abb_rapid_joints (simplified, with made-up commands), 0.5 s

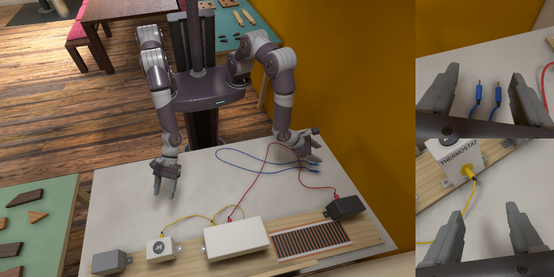R joints -3 -5 85 66 64 -23 140, 535 -247 138, 66 -33 -67, -45 -89 -1, 53. L joints 11 35 38 89 71 -48 152, 484 435 112, 28 78 -56, 90 -41 -12, 63. Torso joints 724. Base. Camera 883 -107 897, -60 8 -79, 20 98 -5
T_ROB_R: MoveAbsJ [-2.6,-4.7,85.1,66.5,63.6,-23.5,139.7], v10, fine, tool0;
T_ROB_R: g_MoveTo 52.6;
T_ROB_L: MoveAbsJ [11.4,35.4,38.5,89.1,70.8,-48.4,152.3], v10, fine, tool0;
T_ROB_L: g_MoveTo 62.8;
Set_torso [724.0];
Set_base [0.0,0.0,0.0];

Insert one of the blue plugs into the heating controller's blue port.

T_ROB_R: MoveAbsJ [12.3,-10.9,83.2,74.3,69.0,-21.3,133.4], v300, fine, tool0;
T_ROB_R: g_MoveTo 58.6;
T_ROB_L: MoveAbsJ [7.6,39.1,35.0,86.8,77.8,-42.9,155.3], v100, fine, tool0;
T_ROB_L: g_MoveTo 59.8;
Set_torso [729.2];
Set_base [0.3,0.0,0.0];
